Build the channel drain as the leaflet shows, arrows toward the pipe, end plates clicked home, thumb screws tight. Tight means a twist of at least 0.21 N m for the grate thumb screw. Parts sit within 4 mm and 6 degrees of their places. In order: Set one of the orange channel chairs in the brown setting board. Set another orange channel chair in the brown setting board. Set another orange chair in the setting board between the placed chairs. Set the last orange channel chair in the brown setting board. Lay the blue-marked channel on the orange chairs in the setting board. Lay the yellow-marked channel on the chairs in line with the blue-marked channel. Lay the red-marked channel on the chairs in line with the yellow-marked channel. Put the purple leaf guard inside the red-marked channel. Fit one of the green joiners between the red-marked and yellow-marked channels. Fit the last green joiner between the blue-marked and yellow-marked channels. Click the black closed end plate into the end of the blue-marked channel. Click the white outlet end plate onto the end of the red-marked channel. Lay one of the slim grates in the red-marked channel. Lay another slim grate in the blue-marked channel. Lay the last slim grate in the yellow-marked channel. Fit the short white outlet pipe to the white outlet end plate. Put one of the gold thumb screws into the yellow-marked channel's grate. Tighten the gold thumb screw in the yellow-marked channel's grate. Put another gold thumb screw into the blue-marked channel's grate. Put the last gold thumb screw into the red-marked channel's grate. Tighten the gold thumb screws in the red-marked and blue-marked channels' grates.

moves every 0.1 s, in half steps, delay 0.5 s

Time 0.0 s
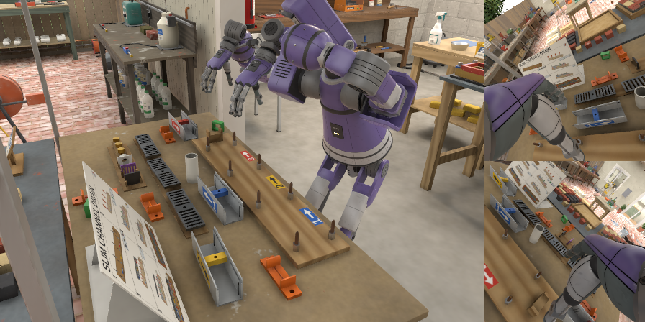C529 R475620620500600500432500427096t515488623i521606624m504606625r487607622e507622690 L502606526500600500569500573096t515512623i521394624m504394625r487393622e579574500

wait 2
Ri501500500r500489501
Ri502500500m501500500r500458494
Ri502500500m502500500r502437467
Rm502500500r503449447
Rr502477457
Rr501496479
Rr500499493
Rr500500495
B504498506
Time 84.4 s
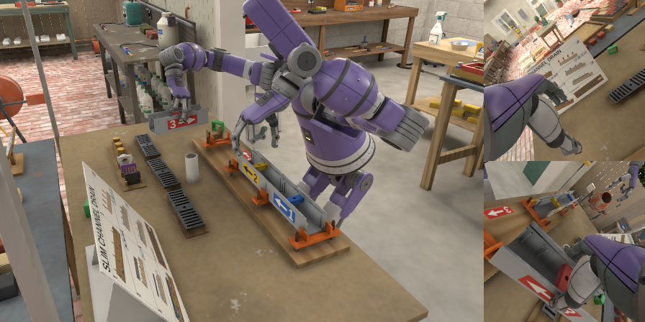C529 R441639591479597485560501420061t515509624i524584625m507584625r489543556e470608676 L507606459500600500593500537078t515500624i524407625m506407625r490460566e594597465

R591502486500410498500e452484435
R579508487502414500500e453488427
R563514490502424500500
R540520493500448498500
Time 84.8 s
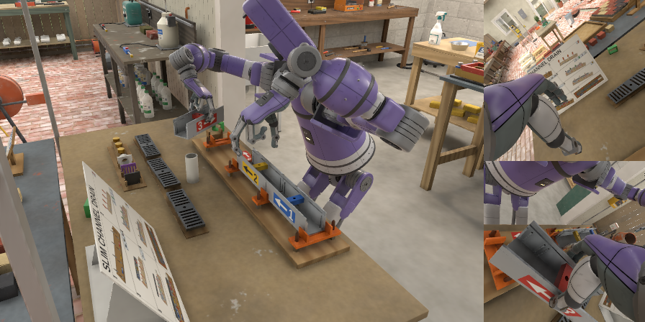C529 R464639587489596476592501461061t515509625i524584625m506584625r489543556e466608671 L508606459500600500593500537078t515500624i524407625m506407625r490460566e594597465

R520522497500470498500
R506514500500488500500
R500504500500496500500
hold
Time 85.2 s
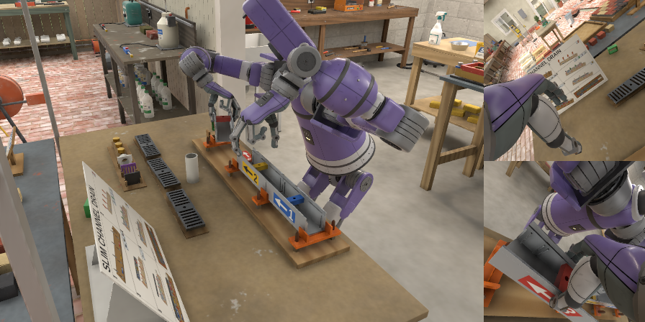C529 R483640585505597475597501525061t515509625i524584626m506584626r489543556e456606656 L508606459500600500593500537078t515500624i524407625m506407625r490460566e594597464

R500498500
hold
hold
R502498500
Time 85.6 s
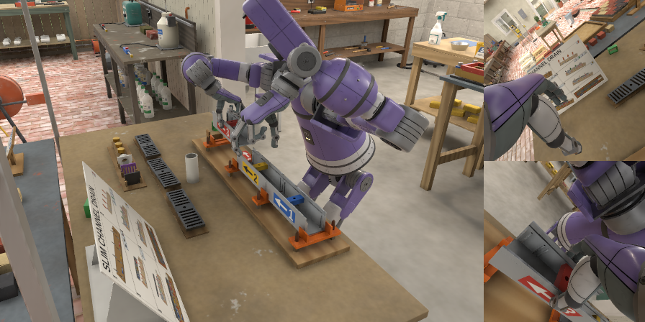C529 R487644584511597477590501544061t515509625i524584626m506584626r489543556e454607652 L507606459500600500593500537078t515500624i524407625m506407625r490460566e594597465

R502498502
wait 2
R500498500
Rt502522498i499489499
R500502498
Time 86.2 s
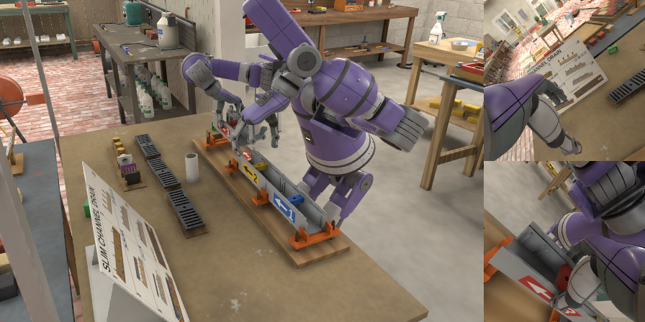C529 R488644584511597477590500544061t515509625i524584626m506584626r489543556e454607652 L507606459500600500593500537078t515500624i524407625m506407625r490460566e594597465

R498510498498502500500
R498516498
R500520500
R500526500
R500532500
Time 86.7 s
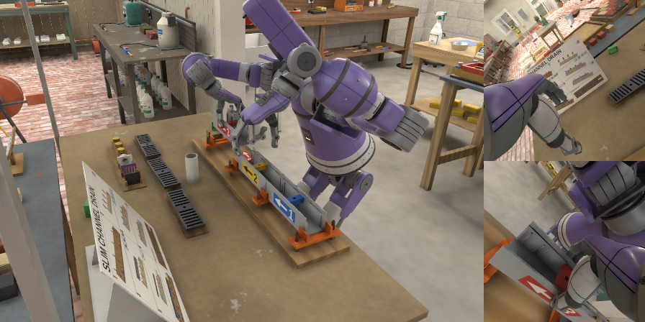C529 R488644584511597477590501544061t515508625i524584626m506584626r489543556e454607652 L507606459500600500593500537078t515500624i524407625m506407625r490460566e594597465

R500534500e502506504
R500532500
R500530500
R502530500
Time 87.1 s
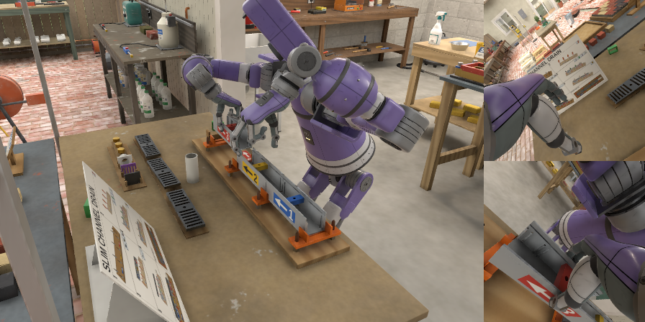C529 R487649584511596476590501543061t516508625i524584626m506584626r489543556e455610653 L507606459500600500593500537078t515500624i524407625m506407625r490460566e594597465

R502526498
R500524498
R500518498
R500508500
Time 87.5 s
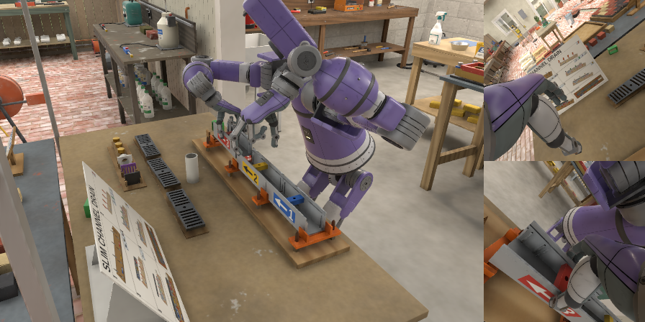C529 R487657584511596476590501543061t516508625i524584626m506584626r489543556e455612653 L507607459500600500593500537078t515500624i524407625m506407625r490460566e594596465

hold
hold
Rt500517499i500492500m500492499
R500500500t500506500i500497500m500497500
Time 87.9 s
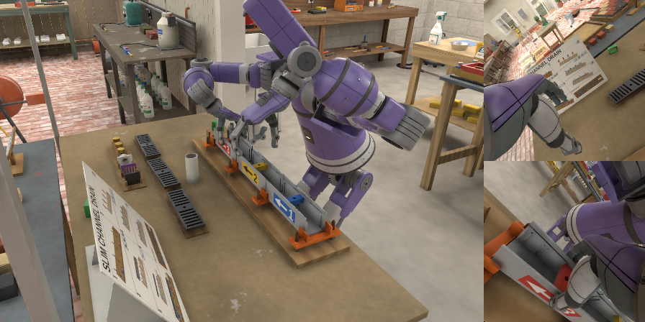C529 R488662583511596476590501543060t516508625i524584626m506584626r489543556e455614653 L507606459500600500593500537078t515500624i524407625m506407625r490460566e594596465

R500498500t500499500i500501500m500501500
R500494500t500499500i500501500m500501500
R500476500t500499500i500502500m500502500
R498456496500502498500t500498500i500502500m500502500
R488434475500514498500t500495500i500506500m500506500r500499502
R473420454500526500500t500494500i500506500m500507500r500499505
R446424441500538500500t500496500i500505500r501497506e490466473
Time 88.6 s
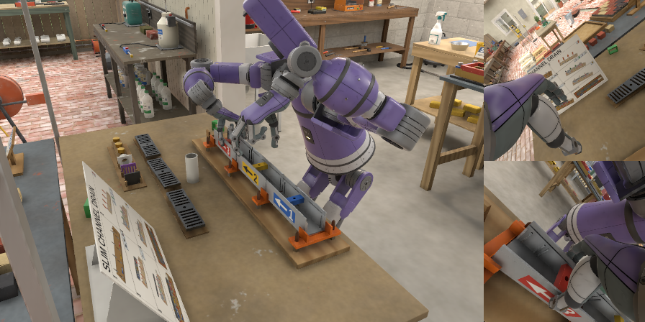C529 R488662584511596476590501543064t515506625i524585626m506585626r489543556e455614653 L507606459500600500593500537078t515500624i524407625m506407625r490460566e594596465

R428442446500542500500r501498506e495468484
R450468469500528500500r501499505e497484490
Rr500500504
hold
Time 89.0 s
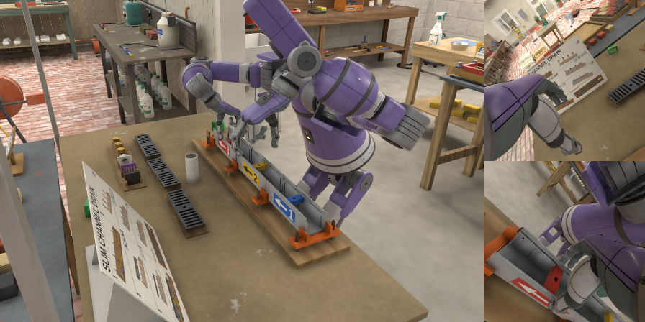C529 R486651580510596475593500537072t515503625i524590626m506590626r489542557e454610650 L508606459500600500593500537078t515500624i524407625m506407625r490460566e594596465

R500500500
R492498497500504500500t500502500i500498500m500498500
R455488481500522500500t500507500i500493500m500492500
R415478463500540500500t500511500i500489500m500489500
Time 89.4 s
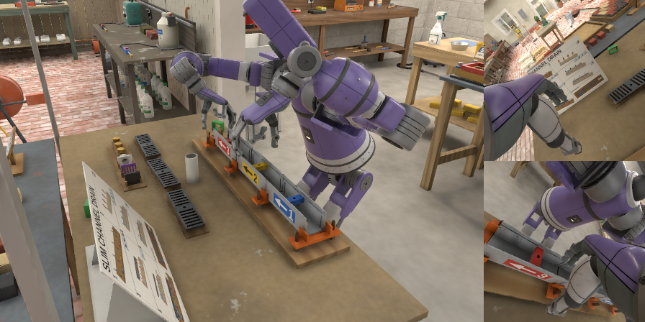C529 R475640571504596474599500514078t515500625i524593626m506593626r490540564e453606647 L507607459500600500593500537078t515500624i524407625m506407625r490460566e594596465

R393480457500550500500t500511500i500489500m500488500e495490482
R387486459498552500500t500510500i500489500m500488500e495488480
R388494465498552502500t500510500i500488500m500487500e495492480
R384500467500554502500t500509500i500488500m500487500e495496478
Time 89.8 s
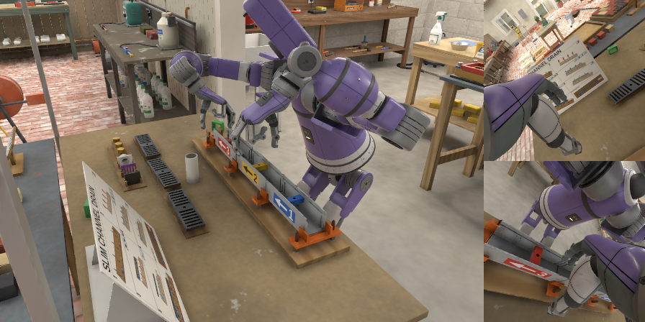C529 R473640570503596474599500511076t515501625i524592626m506593626r490540566e453605647 L508606459500600500593500537078t515500624i524407625m506407625r490460566e594596465

R384508471500552502500t500509500i500487500m500488500e492496470
R382514473500552502500t500510500i500493500m500494500e494498470
R384522479498552502500t500501499i499497499m500498499e492502468
R383534483498552502500t500508498i499494498m500495498r500500499e494510468
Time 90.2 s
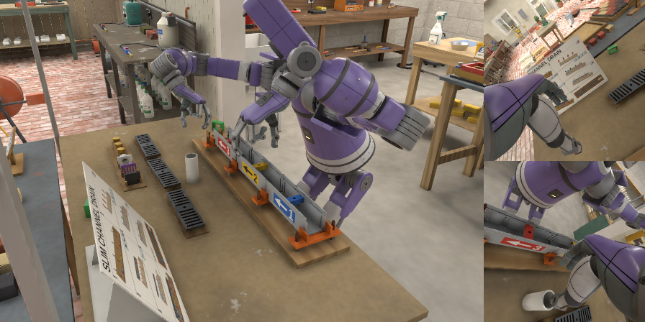C529 R450636561494596474597499475048t515514625i524578626m506577626r490540566e451604642 L507606459500600500593500537078t515500624i524407625m506407625r490460566e594596465

R389546491500550502500t500504500i500499500m500499500r500500501e494516468
R396558499500548502500t500505499i500498500m500498499r500500499e494520470
R419568511500540502500t501510497i499496499m500495498r500500498
R439570520500532504500t500499500i500501500m500501500r500500501
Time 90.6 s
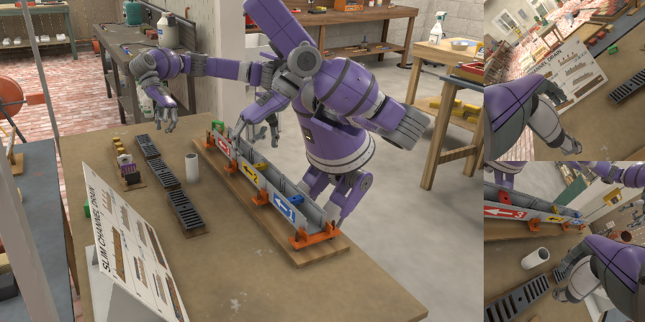C529 R425638555485596479580500441024t515525625i524565626m506565626r490540566e450603635 L508606459500600500593500537078t515500624i524407625m506407625r490460566e594596465

R467558520500520504500t500504500i500499500m500499500r500501500
R487538513500510502500t499495502i501503501m500504502r500500501
R496518506t500501500i500499500m500499500
Rt499497501i500502501m500502501
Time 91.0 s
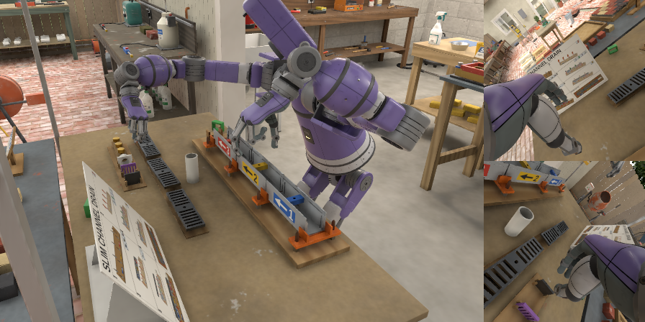C529 R402648554478596485555499416017t516530624i524562625m506562625r490540566e449608629 L507607459500600500593500537078t515500624i524407625m506407625r490460566e594596465

R500500500
hold
R500502500
R498520498498500500500
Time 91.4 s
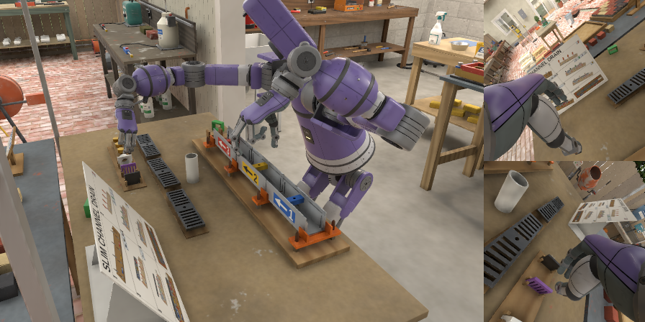C529 R395659558475596488544500410015t516532624i524562625m506562625r490541566e449612631 L507606459500600500593500537078t515500624i524407625m506407625r490460566e594596465

R498538498
R498546498
R500544498
R500538498
R500530500e500508496
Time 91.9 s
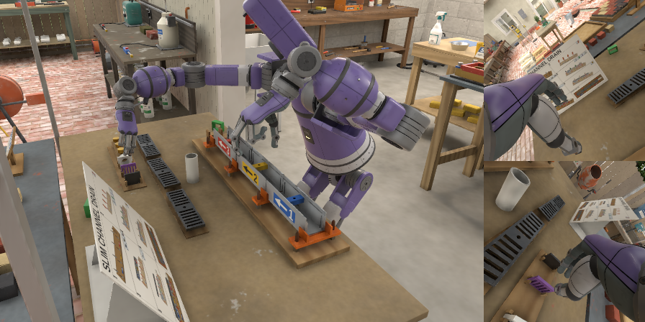C529 R395660558475596488544500410018t515530624i523563626m506563625r490540566e449613631 L508606459500600500593500537078t515500624i524407625m506407625r490460566e594596465

R500518500
R500512500
hold
hold
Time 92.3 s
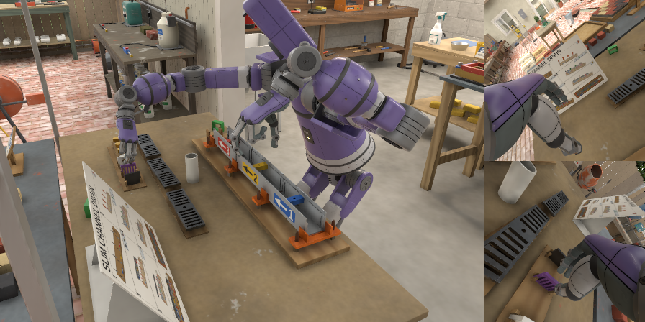C529 R395669557475596488544500410018t515530624i523563626m506563625r490540566e449618630 L507606459500600500593500537078t515500624i524407625m506407625r490460566e594596465

hold
Rt500506500i500493500m500495500
hold
Ri500493499m500494500
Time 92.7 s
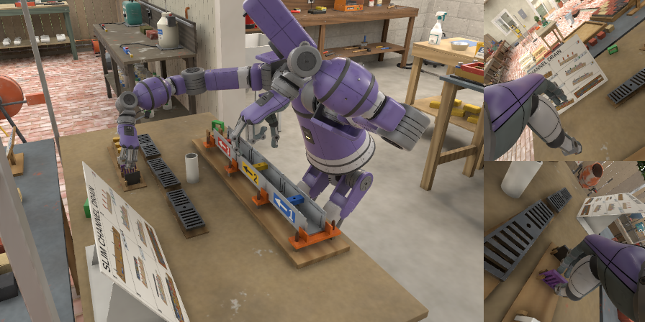C529 R395673557475596488544500410018t515530624i523563626m506563625r490540566e449618630 L507606459500600500593500537078t515500624i524407625m506407625r490460566e594596465

Rt500505500i500493499m500494500
Rt500504500i500494500m500494500
Rt500503500i500499500m500494500
Rt501505498i499498498m500498498
Rt501512496i498495497m499496497r500500498
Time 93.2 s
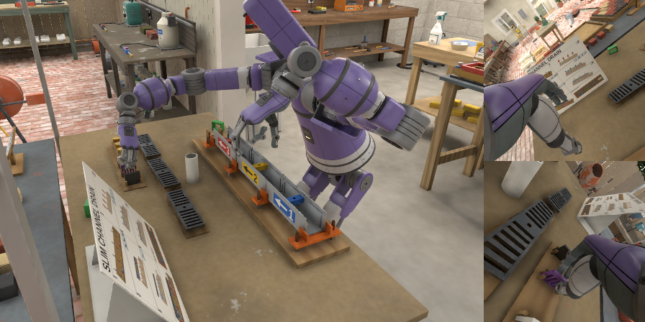C529 R395673557475596488544500410008t515535624i523557626m506559626r490540566e449618630 L507606459500600500593500537078t515500624i524407625m506407625r490460566e594596465

Rt502518493i498492497m499494496r500500497
Ri498491497m499493496
R500488500t502517494m500492496r500500497
R500468500i498490496r500500497
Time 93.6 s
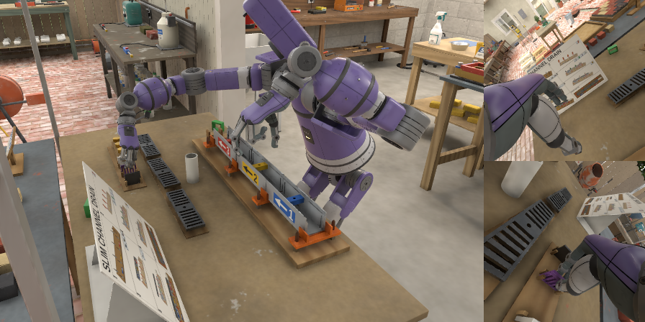C529 R395673557475596488544500410003t515536625i524554626m507554626r490540566e449618630 L508606459500600500593500537078t515500624i524407625m506407625r490460566e594596465

R510438497500496498500
R531410490502488496500r500500497
R553400483506480494500e500448500
R567402480505478492500e498448494
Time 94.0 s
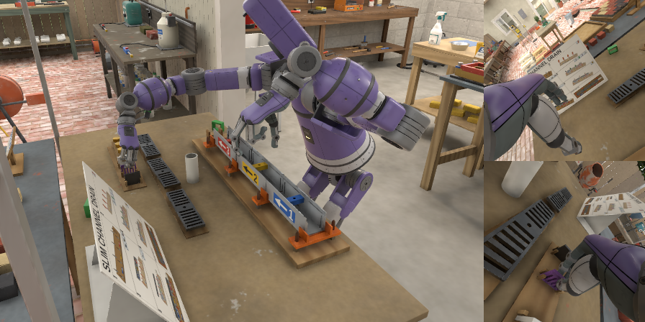C529 R395673557475596488544500410001t515538624i523554626m506554625r490540563e449618630 L508606459500600500593500537078t515500624i524407625m506407625r490460566e594596465

R569410478503480492500r500501498e502454498
R559426482504486494500
R541448487504492496500
R518478493r500501499
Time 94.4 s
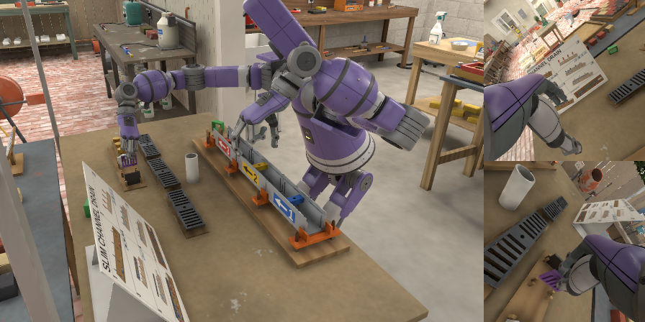C529 R399658556478597487549500413001t515538624i523554625m507554625r490540559e449610631 L507606459500600500593500537078t515500624i524407625m506407625r490460566e594596465

R504496498
hold
Rr500501499
B497501498
